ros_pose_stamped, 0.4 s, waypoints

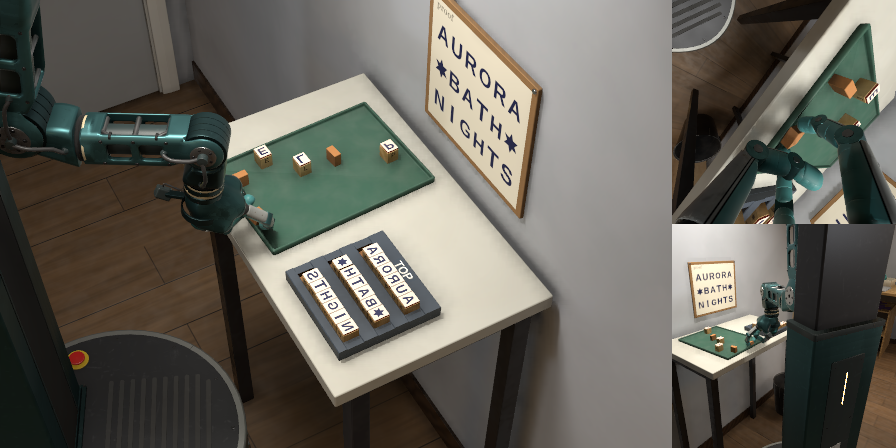R 316 27 20, 40 37 -84, 70 47 54, 40, tips 0 30 106, 24 14 153, -24 14 152. Base. Camera 391 -1190 1357, 4 67 -74, 100 -8 -2
pose: {position: {x: 0.3161, y: 0.0269, z: 0.0199}, orientation: {x: 0.441, y: 0.852, z: 0.266, w: 0.095}}
gripper: {position: 0.0397}
thumb: {thumb_x: 0.0000, thumb_y: 0.0298, thumb_z: 0.1064}
index: {index_x: 0.0237, index_y: 0.0137, index_z: 0.1528}
middle: {middle_x: -0.0237, middle_y: 0.0137, middle_z: 0.1524}
base: {forward: 0.0000, left: 0.0000, turn_left: 0.000}

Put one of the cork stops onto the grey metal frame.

pose: {position: {x: 0.3160, y: 0.0269, z: 0.0198}, orientation: {x: 0.441, y: 0.852, z: 0.266, w: 0.095}}
gripper: {position: 0.0185}
thumb: {thumb_x: 0.0000, thumb_y: 0.0296, thumb_z: 0.1069}
index: {index_x: 0.0128, index_y: 0.0073, index_z: 0.1539}
middle: {middle_x: -0.0127, middle_y: 0.0072, middle_z: 0.1534}
